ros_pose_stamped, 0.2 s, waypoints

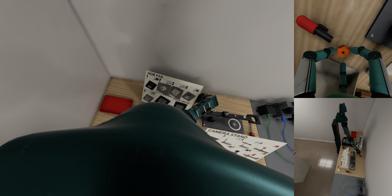R 455 -368 882, 0 0 -100, -99 17 0, 52, tips 0 -34 153, 29 17 153, -30 17 152. Base. Camera 88 10 1691, 40 7 -91, 17 -99 0
pose: {position: {x: 0.4553, y: -0.3681, z: 0.8815}, orientation: {x: 0.643, y: -0.766, z: 0.001, w: 0.001}}
gripper: {position: 0.0517}
thumb: {thumb_x: 0.0000, thumb_y: -0.0341, thumb_z: 0.1528}
index: {index_x: 0.0294, index_y: 0.0169, index_z: 0.1526}
middle: {middle_x: -0.0298, middle_y: 0.0172, middle_z: 0.1524}
base: {forward: 0.0000, left: 0.0000, turn_left: 0.000}

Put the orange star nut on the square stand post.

pose: {position: {x: 0.4553, y: -0.3681, z: 0.8615}, orientation: {x: 0.641, y: -0.768, z: 0.000, w: -0.003}}
gripper: {position: 0.0522}
thumb: {thumb_x: 0.0000, thumb_y: -0.0345, thumb_z: 0.1531}
index: {index_x: 0.0280, index_y: 0.0160, index_z: 0.1511}
middle: {middle_x: -0.0301, middle_y: 0.0171, middle_z: 0.1529}
